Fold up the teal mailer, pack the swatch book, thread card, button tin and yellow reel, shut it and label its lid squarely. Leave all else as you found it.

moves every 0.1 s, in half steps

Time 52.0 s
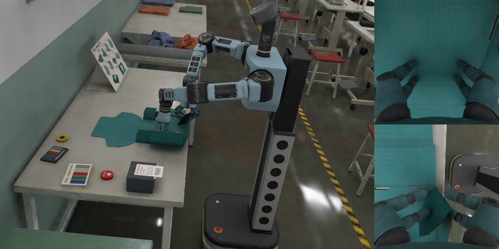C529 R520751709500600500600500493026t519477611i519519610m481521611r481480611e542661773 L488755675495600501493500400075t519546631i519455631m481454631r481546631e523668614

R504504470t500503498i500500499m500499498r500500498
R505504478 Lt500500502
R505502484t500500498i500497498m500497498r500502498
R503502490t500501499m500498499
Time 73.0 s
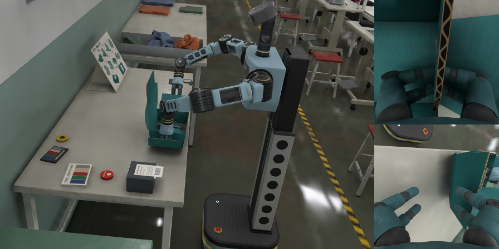C529 R504741747494577436493436424061t519462620i519538620m481538620r481462620e576668799 L494760652500600500491500400000t518505606i519493606m481494607r481507607e527668594

L503508497
L503508497500500503500
hold
hold
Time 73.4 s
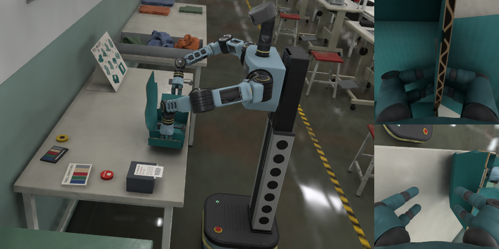C529 R504741747494577436493436424061t519462620i519538620m481538620r481462620e576668799 L494760652499600500491500400000t518505606i519493606m481494607r481507607e528668594

L503514497
L503518497
hold
hold
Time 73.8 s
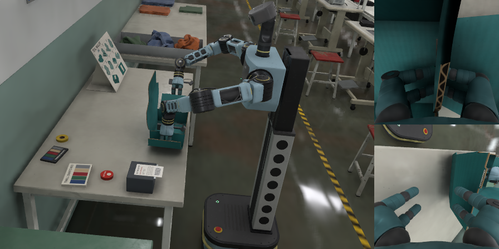C529 R504741747494577436493436424061t519462620i519538620m481538620r481462620e576668799 L494761652499600500491500400000t518505606i519493606m481494607r481507607e528668594

hold
hold
R495504465
R489508434
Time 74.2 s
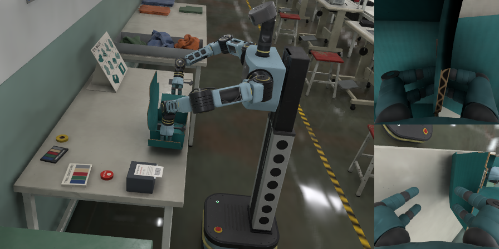C529 R504741746494577436493436424061t519462620i519538620m481538620r481462620e575668799 L494761652499600500491500400000t518505606i519493606m481494607r481507607e528668594

R488508410
R490504404 Lt500491493i500515487m500514488r500485488
R492500403
R492496403
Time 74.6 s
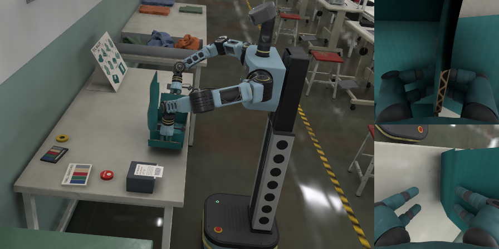C529 R502742730494577436493436424060t519462620i519538620m481538620r481462620e568670796 L494761652499600500491500400000t518505606i519493606m481494607r481507607e528668594

R490488404503502500500
R492482408508500499500i500499500m500499500r500501500
R495482421514500499500t500503499i500495499m500495499r500506499
R496488435520500498500t500506499i500493499m500492499r500509499e448476465
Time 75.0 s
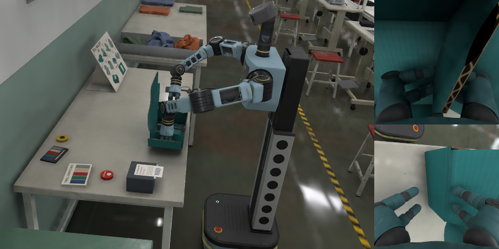C529 R500740716494579438492438422057t519462620i519535620m481536620r481462620e560669791 L494761652499600500491500400000t518505606i519493606m481494607r481507607e528668594

R496500448525500497500t500508498i500491498m500491498r500512497e446472461
R497510459531500497500t500505498i500496499m500496499r500506498
R500520472539500496500t500504498i500496498m500496498r500506497
R500526484548500495500t500501498i500500499m500500499r500502498
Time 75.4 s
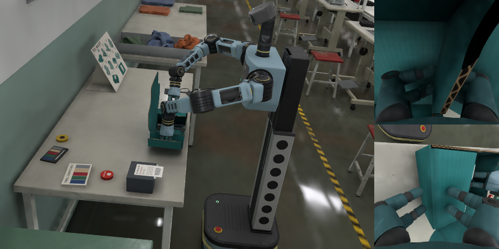C529 R500741707496588453491453412040t519470618i519526617m481526617r481473617e551664784 L494761652499600500491500400000t518505606i519493606m481494607r481507607e528668594

R499532494553500495500t500503498i500497498m500497498r500504497
R500534500558500496500t500501498i500500499m500500499r500501498
R501536506558500496500i500501498m500501499r500500498
R502536507552500496500t500500498i500501498m500501499
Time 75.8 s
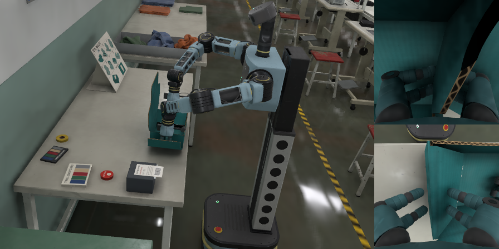C529 R500746707499599484491484402037t519472616i519525615m481525615r481475615e541660772 L494761652499600500491500400000t518505606i519493606m481494607r481507607e528668594

R502534507535500498500t500501498r500500498
R502528507518500500500i500499498m500499498
R502524510t500502498r500501498
R502522510503500500500i500498498m500498498r500502498
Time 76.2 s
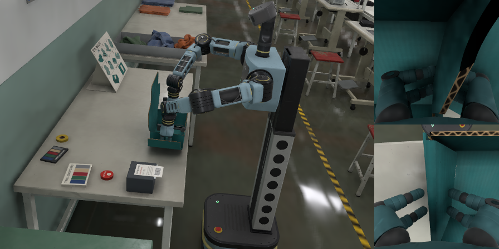C529 R500751709500600500490500400036t519473614i519525612m481525613r481475613e538661765 L494761652498600500491500400000t518505606i519493606m481494607r481507607e528668594

R502522510504500498500t500502498i500498498m500498498r500502498
R501520511508500499500t500502498
R501518514511500499500t500502498i500497498m500497498r500502498 Lm500514489r500486489
R503518518516500500500
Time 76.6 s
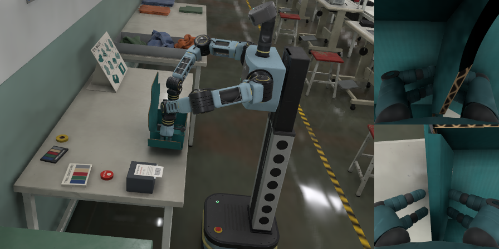C529 R500754710500600504491504401033t519476611i519524610m481524610r481477611e537662764 L494761652498600500491500400000t518505606i519493606m481494607r481507607e528668594

R504520521517500498500t500502499i500495499m500495499r500503498 L503508500
R504520524514500499500t500502499i500495499m500495499r500503498
R502518520510502498500t500502499
hold
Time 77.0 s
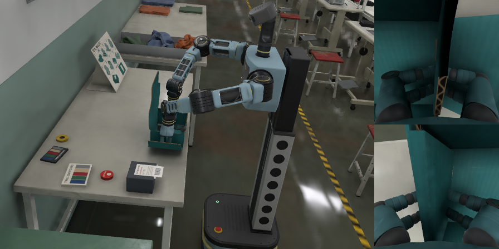C529 R500756712501599512491512401028t519478610i519522608m481522608r481480609e536662761 L494761652498600500491500400000t518505606i519493606m481494608r481506607e527668594

R503520513r500501500
R503526515
R503532515
R501530514
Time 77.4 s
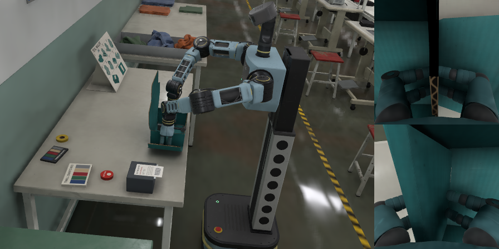C529 R500758713501599513490513401027t519478609i519521607m481521607r481481609e536663760 L494761652498600500491500400000t518505606i519493606m481494608r481506607e527668594

R502526510
R502524510
R502524510
hold
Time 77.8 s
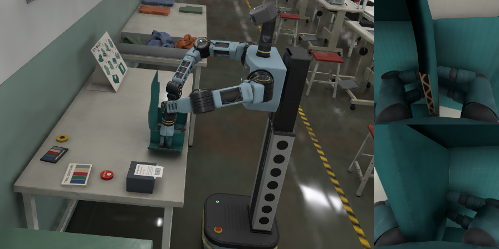C529 R500759713500599512490512401026t519478609i519521607m481521607r481480609e536664760 L494761652498600500491500400000t518505606i519493606m481494608r481506607e527668594

Lt500491492i500515486r500487491
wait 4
R504526511
R504530511
hold
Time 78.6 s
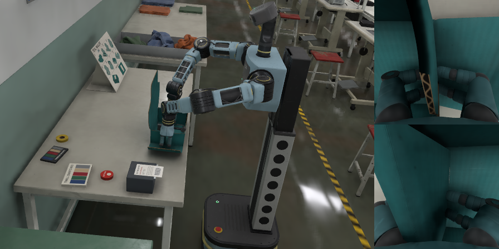C529 R500759713500599512490512401026t519478609i519521607m481521607r481480609e536664760 L494761652498600501491500400000t518505605i519493606m481494608r481506607e527668594

hold
hold
hold
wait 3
R504512508501498498500
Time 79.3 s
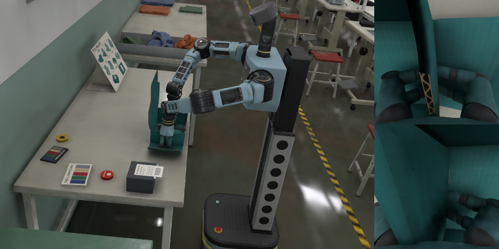C529 R500760713500599511490511401027t519478609i519521607m481521606r481480609e536665760 L494761652498600501491500400000t518505605i519493606m481494608r481506607e527668594

R502500504498498499500t500499500i500500502m500499502r500499500
R503492500496498499500t500498500i500502503m500502503r500497500
R503482497493500499500i500503502m500503502r500496500
R501474493491500498500
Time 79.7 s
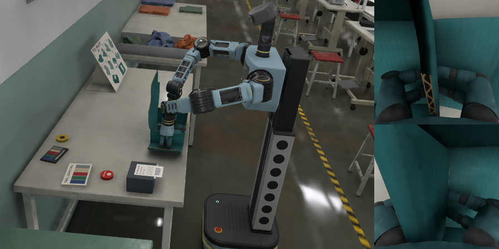C529 R500759712500600508490508401030t519477610i519523609m481523609r481478609e537664762 L494761652498600500491500400000t518505605i519493606m481494608r481506607e528668594

R500470490490500500500i500502501m500502501r500497500
R499478492i500501500r500499500
hold
Rt500500499
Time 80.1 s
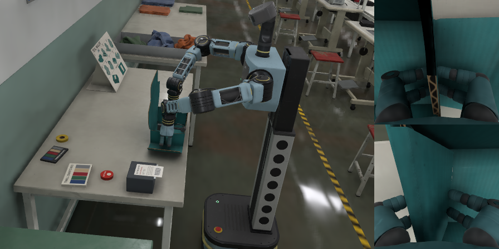C529 R500755711500600503490503401034t519475610i519525610m481525610r481475609e537663764 L494761652498600500491500400000t518505605i519493606m481494608r481506607e528668594

Rt500501499i500498499m500498499r500503499
Rt500504498i500495498m500495498r500506498
Rt500506497i500492496m500492496r500508496
R499502502503500500500m500492496r500508496
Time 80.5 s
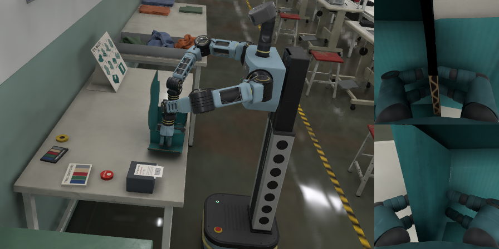C529 R500755711500600503490503401027t519477608i519521608m481521608r481478608e537662765 L494761652498600500491500400000t518505605i519493606m481494608r481506607e528668594

R496504502506498499500t500506497i500493497m500493496r500508496
R495506503508498499500t500505498i500496499m500495498r500508497
R498508506514500499500i500497500
R500510510517500498500m500497500
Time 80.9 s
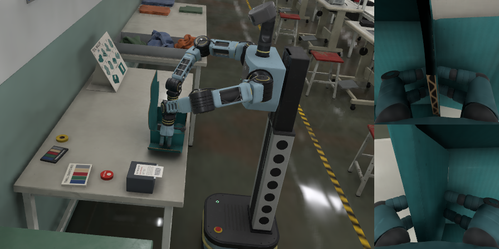C529 R499756712501600509491509401022t519480608i519518607m481518606r481481608e537663763 L494761652498600500491500400000t518505605i519493606m481494608r481506607e528668594

R501510514520500498500e487498469
R503508513
hold
R501510508i500496499m500496499 Li500515485m500514490r500487492
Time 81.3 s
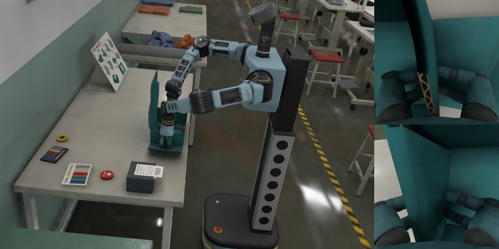C529 R499757713501599515491515402022t519481608i519519607m481519607r481481608e535662759 L494761652498600500491500400000t518505605i519493606m481494608r481506607e528668594

R501518508
R501524508
R502530510i500497500
R503536513i500496499m500496499
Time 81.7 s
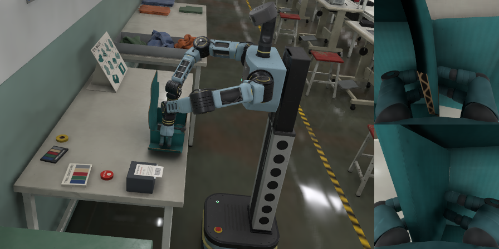C529 R499758713501599515491515402022t519480607i519518605m481519605r481481607e535663759 L494761652498600500491500400000t518505605i519493606m481494608r481506608e527668594

R503540513i500496500
R503538513
R503532513
hold
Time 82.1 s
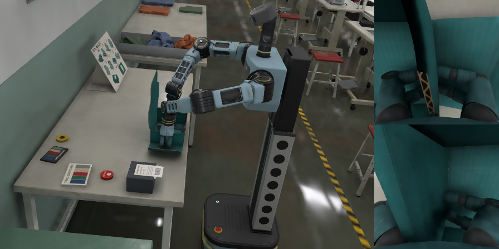C529 R499759713500599515491515401021t519481607i519518604m481518604r481482607e535664759 L494761652498600500491500400000t518505605i519493606m481494608r481506608e527668594

hold
hold
hold
hold
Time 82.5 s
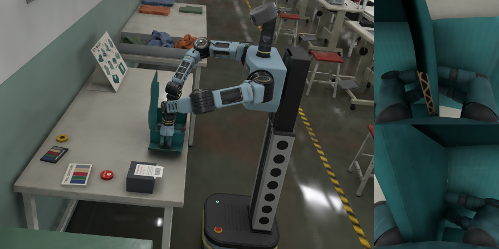C529 R499759713500599514491514401021t519481607i519518604m481518604r481482607e535664759 L494761652498600500491500400000t518505605i519493606m481494608r481506608e527668594

hold
hold
hold
hold
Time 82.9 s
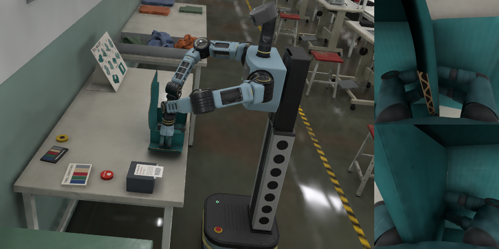C529 R499760713500599514490514401020t519481607i519518604m481518604r481482606e535664759 L494761652498600500491500400000t518505605i519493606m481494608r481506608e527668594

hold
R504522511
Rm500497502
hold
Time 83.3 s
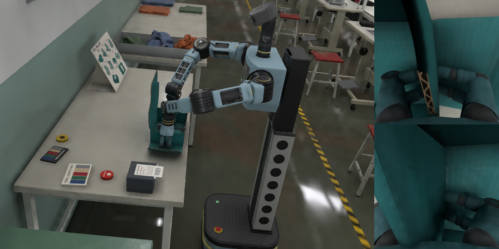C529 R499760713501599514490514401020t519482607i519517604m481518604r481483606e535665759 L494761652498600500491500400000t518505605i519493606m481494608r481506608e528668594

hold
hold
hold
hold
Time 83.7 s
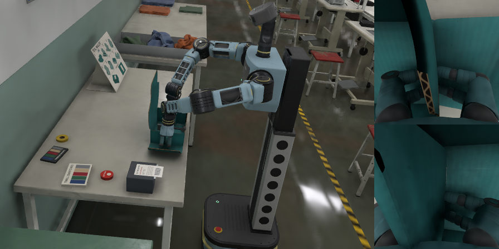C529 R499760714501599514490514402019t519482607i519517604m481517604r481483606e535665759 L494761652498600500491500400000t518505605i519493606m481494608r481506608e528668594

R502502507498498499500t500502498i500496500m500496500r500504498 Lm500515489r500487491
R502488504493498499500t500505497i500493498m500493498r500508496
R502482504489498501500i500493498m500492498
R502480504489498501500i500493497
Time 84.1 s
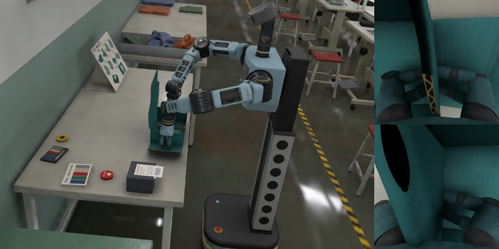C529 R499759714500600510491510401015t519484607i519515605m481515605r481484606e536664761 L494761652498600500491500400000t518505605i519493605m481494608r481506608e528668594

R502488504489498501500
Rr500507495
R500498503493500499500r500508495
Rm500495496
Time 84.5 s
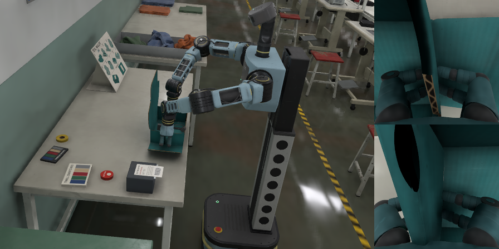C529 R499758714501600507491507401015t519483607i519514605m481514606r481484607e537663763 L494761652498600501491500400000t518506605i519493605m481494608r481506608e528668594

hold
hold
R503502500494498501500t500507495i500490493m500490492r500513490
R501506498i500489492m500489491
R501508498t500507494r500514489
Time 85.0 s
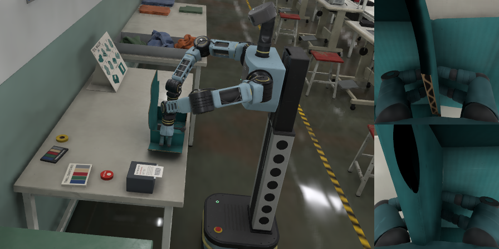C529 R499758714500600507492507401012t519484607i519512605m481512605r481485607e537663763 L494761652498600500491500400000t518506605i519493605m481494608r481506608e528668594

R501506498
R501502498494500501500i500493494m500493494
hold
Rm500494495
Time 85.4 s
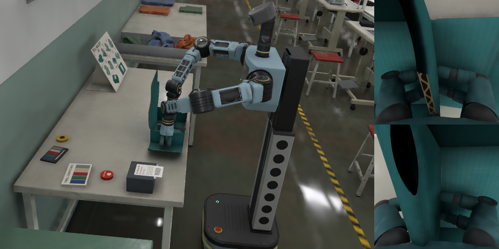C529 R499759714500600506491506401010t519484607i519511604m481511604r481485606e537664763 L494761652498600500491500400000t518506605i519493605m481494608r481506608e528668594

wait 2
R501498496486498501500
R501498496476500501500t500507495
R501498496469500503500r500514488
R501496496469500503500
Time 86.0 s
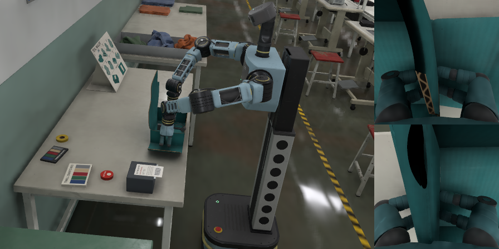C529 R499759713500600498491498400010t519484607i519510604m481510604r481484607e539665767 L494761652498600500491500400000t518506605i519493605m481494608r481506608e528668594

R500498497475498503500t500507494r500515487 Li500515486m500515488
Ri500495495
Ri500494495r500514487
R501500496497500500500
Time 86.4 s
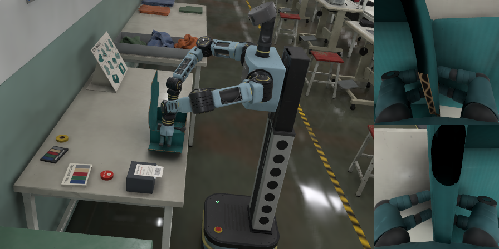C529 R499759713499599488492487401008t519486606i519510604m481510603r481487606e541666771 L494761652498600500491500400000t518506605i519493605m481494608r481506608e528668594

Rm500495496r500512489
Ri500496497m500496497r500511490
Rt500509495i500491496m500491496r500515489
Rr500515490
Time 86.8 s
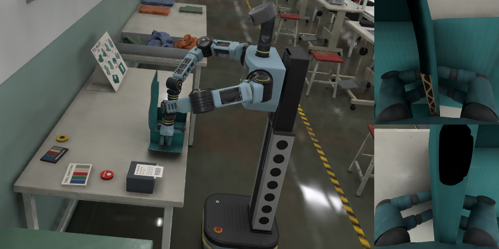C529 R499759713499599487491487401005t519487606i519508603m481509603r481488605e542666772 L494761652498600500491500400000t518506605i519493605m481494608r481506608e528668594

R501502498511498499500t500508496i500493497m500492497r500514491
R500504500523498498500m500493496r500512491
R500508500530498498500t500506496
R500510500530500498500
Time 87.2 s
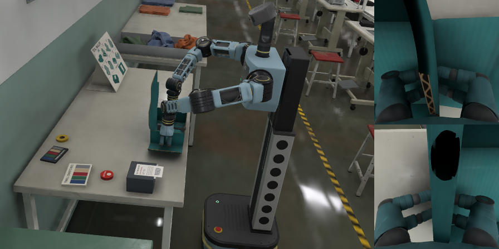C529 R499759714500600496492495400004t519488607i519508605m481509605r481489606e539665768 L494761652498600500491500400000t518506605i519493605m481494608r481506608e528668594

R500514500523500498500t500505496
R502518501i500494496m500494496r500511491
R502520501
R502522501i500493495r500510493
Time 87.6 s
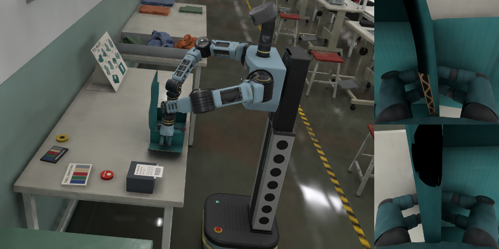C529 R499760714500600502492502400004t519489607i519509605m481509605r481489606e538665765 L494761652498600500491500400000t518506605i519493605m481494608r481506608e528668594

hold
R502522501
Ri500494496
hold
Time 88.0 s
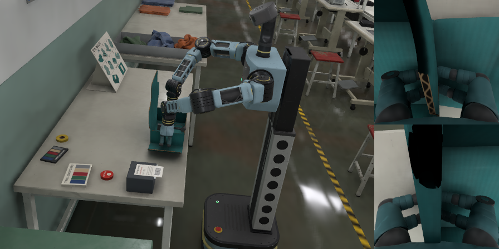C529 R499760714500600502492502400004t519489606i519509605m481509605r481489606e538665765 L494761652498600500491500400000t518506605i519493605m481494608r481506608e527668594

hold
R502516501 L503506497t500495497i500508494m500508494r500493496
R502510501 L503502497t500499500i500499500m500500501r500500501
Lt500502500i500498500m500498500r500502500
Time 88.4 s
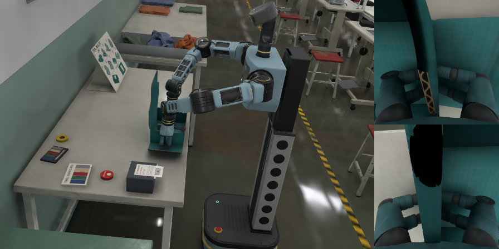C529 R499760714500600503492503400004t519489606i519509605m481509605r481489606e538665765 L494761652498600500491500400000t518506606i519492606m481493608r481507608e528668594

L503498500t500504500i500496500m500496500r500504500
L503476500t500511500i500490500m500489499r500512500
L501444498t500513502i500488502m500487500r500514501e500464490
L500406497t500509502i500492502m500491500r500510500
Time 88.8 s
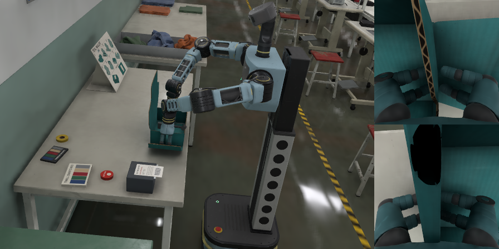C529 R499760714500600503492503400004t519489606i519509605m481509605r481489606e538665765 L494757652498600500491500400016t518516607i519484607m481484609r481516608e528666593

R503510500 L500382500t500506502i500495502m500494500r500506500
Rr500509493 L501368498t500512508i500488508m500488507r500512507
L501364496501500498500t500516512i500482513m500482512r500518512
L500372482510500498500i500484510
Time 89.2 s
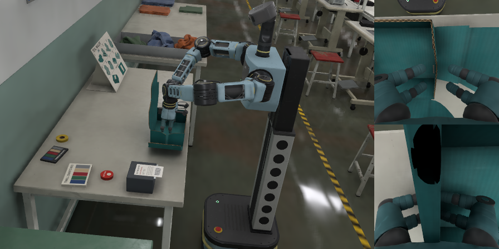C529 R499760714500600503492503400004t519489606i519509605m481509605r481489606e538665765 L494738652498600500491500400034t519526612i519475612m481475612r481525612e530655588

L497386459522500495500t500509506i500490506m500490506
L494408428541500494500
L493430404555500493500
L493452404555500493500t500501500
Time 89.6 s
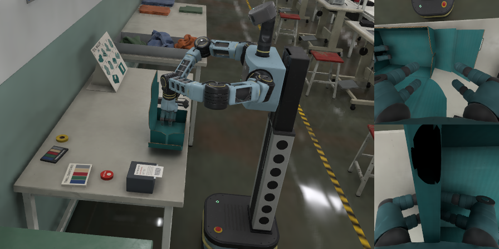C529 R499760714500600503492503400004t519489606i519509605m481509605r481489606e538665765 L494719644500599516491516402059t518538621i519463620m481462620r481538620e541653572

L495466418545500495500
L496482451528500497500
L498492477
hold
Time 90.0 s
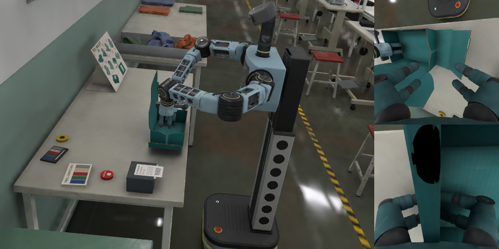C529 R499760714500600503492503400004t519489606i519509605m481509605r481489606e538665765 L493713632502591541492541409060t518538621i519462620m481462620r481538620e551656562

hold
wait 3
L502498501
L504498501
hold
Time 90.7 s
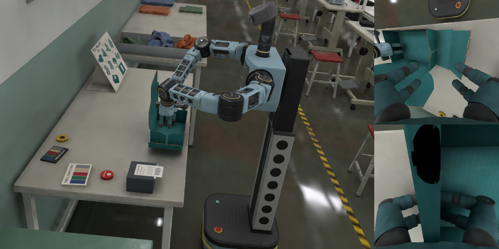C529 R499760714500600503492503400004t519489606i519509605m481509605r481489606e538665765 L493713632502591541492541409060t518538621i519462620m481462620r481538620e551656562

hold
hold
L505518484507500498500t500493494i500507494m500507494r500493494
L512540463513500497500
L518566440521498496500t500493494i500507494m500507494r500493494
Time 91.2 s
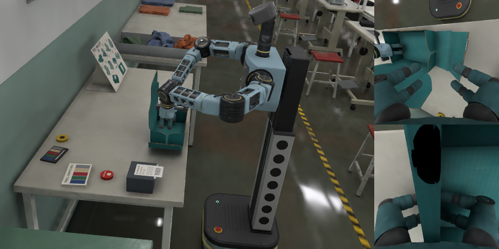C529 R499760714500600503492503400004t519489606i519509605m481509605r481489606e538665765 L494716629503590544492544411050t518533616i519467617m481467617r481533617e554657560

L522582425528498497500t500495495i500505495m500506495r500494495
L523592418531498497500t500496499i500506499m500506499r500494499
L523598421531500497500t500498498i500502498m500502498r500498498
L519602438523500498500t500496498i500506497m500506497r500494497
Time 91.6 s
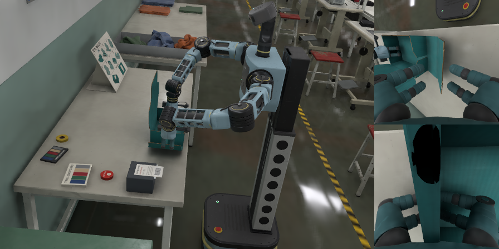C529 R499760714500600503492503400004t519489606i519509605m481509605r481489606e538665765 L498731616505580559494559420039t519528613i519473613m481473613r481527613e562663556

L513604462514500499500t500501500i500499500m500499500r500501500e492524506
L508592484t500497499i500504498m500504498r500496498
L502572501t500503502i500496502m500496502r500504502
L497538529
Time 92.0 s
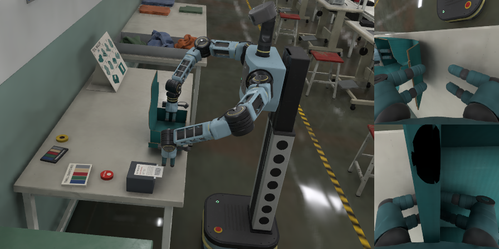C529 R499760714500600503492503400004t519489606i519509605m481509605r481489606e538664765 L499747611505576565494565424035t519526612i519475612m481475612r481525612e560668557

L493506556t500508505i500492505m500492505r500508505
L487480580
L481468590t500508506i500490507m500491506r500509506
L478464593i500491505r500506504
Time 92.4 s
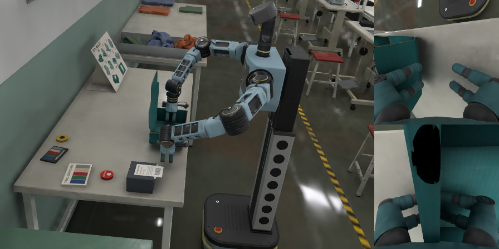C529 R499760714500600503492503400004t519489606i519509605m481509605r481489606e538665765 L497746623505577564494564424052t519534617i519467617m481467617r481533617e556668560

L481466593t500504503i500491505r500505503
L487476595i500496502
L494486599i500499501m500499501r500501501
L501486597497500500500e455490536
